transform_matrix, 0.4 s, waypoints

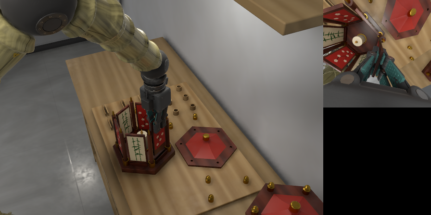R 715 -264 195, -1 -1 -100, 28 -96 0, 5. Base. Camera 274 -974 974, 41 64 -65, 81 -58 -5
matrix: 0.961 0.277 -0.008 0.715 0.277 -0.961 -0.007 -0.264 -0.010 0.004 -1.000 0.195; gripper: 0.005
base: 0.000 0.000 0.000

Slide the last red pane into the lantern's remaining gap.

matrix: 0.961 0.277 -0.005 0.715 0.277 -0.961 -0.007 -0.263 -0.007 0.005 -1.000 0.188; gripper: 0.000
